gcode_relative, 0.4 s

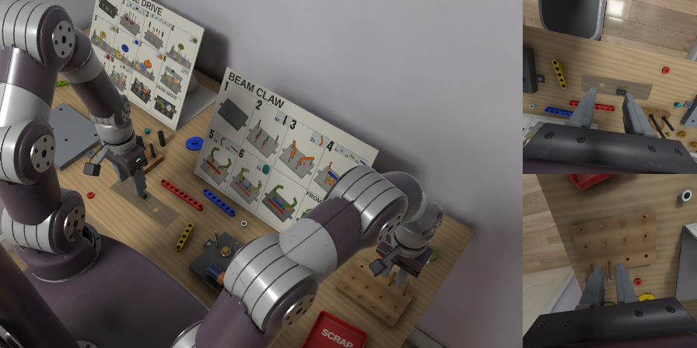R 504 -276 67, 0 0 -100, 0 100 0, 22. L 289 298 132, -1 0 -100, 0 100 0, 45. Base. Camera -68 -377 1029, 49 40 -78, 64 -77 0

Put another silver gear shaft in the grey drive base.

T1 G91 G1 X-0.4 Y-0.5 Z-0.6 A0.0 B0.0 C0.0 S0.0
